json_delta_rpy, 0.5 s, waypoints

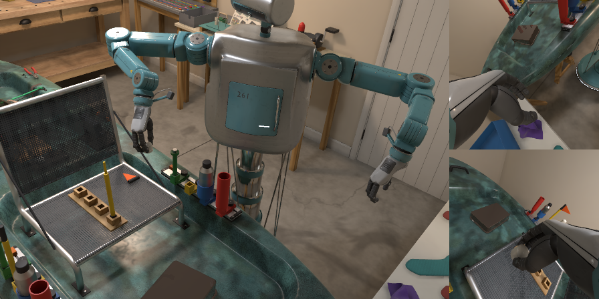R 369 -319 259, -5 18 -98, 99 -12 -8, 24, tips 15 27 124, 24 66 126, 6 66 126. L 364 459 245, -24 20 -95, -73 61 31, 40, tips 15 -19 124, 24 -74 125, 6 -74 126. Base. Camera 1496 161 1066, -82 -15 -55, -23 97 6

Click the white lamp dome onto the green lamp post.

{"right": {"position": {"x": -0.5, "y": 0.3, "z": 0.3}, "grip": 0.10, "thumb": {"thumb_x": 0.2, "thumb_y": 11.4, "thumb_z": -2.6}, "index": {"index_x": -0.5, "index_y": -4.7, "index_z": -1.2}, "middle": {"middle_x": 0.0, "middle_y": -5.2, "middle_z": -1.9}}, "left": {"position": {"x": -0.4, "y": 0.4, "z": -0.2}, "rotation": {"roll": 0.0, "pitch": -0.1, "yaw": 0.0}, "thumb": {"thumb_x": 0.1, "thumb_y": -0.5, "thumb_z": -0.4}, "index": {"index_x": 0.0, "index_y": -0.1, "index_z": 0.0}, "middle": {"middle_x": -0.1, "middle_y": 0.6, "middle_z": -0.5}}, "base": {"forward": -0.1, "left": 34.8, "turn_left": -15.4}}
